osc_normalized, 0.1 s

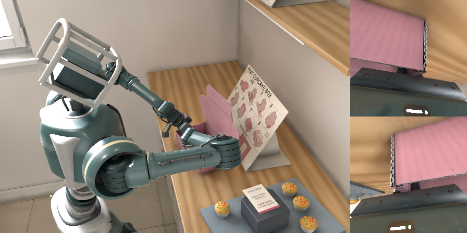R 500 -84 23, 55 -7 -83, 12 99 0, 9. L 528 140 25, 57 -7 -82, 12 99 0, 9. Base. Camera -154 -966 984, 40 74 -55, 86 -51 -7

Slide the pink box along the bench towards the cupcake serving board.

[0.002, 0.001, 0.031, 0.003, 0.007, -0.005, 0.10, -0.002, 0.004, 0.025, 0.002, 0.010, -0.007, 0.45, 0.000, 0.000, 0.000]
